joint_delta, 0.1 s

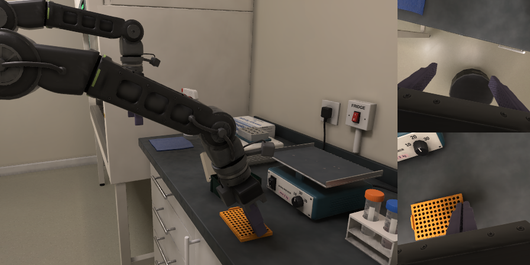R joints -13 56 -29 62 5 39 -3, 758 -234 30, 42 -2 -91, -5 -100 0, 2. L joints -22 35 -31 68 -3 80 -3, 591 245 189, 0 0 -100, 0 -100 0, 110. Torso joints 595. Camera 416 -726 412, 36 89 -27, 93 -38 0

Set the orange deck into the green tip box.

R483495476516499497543498
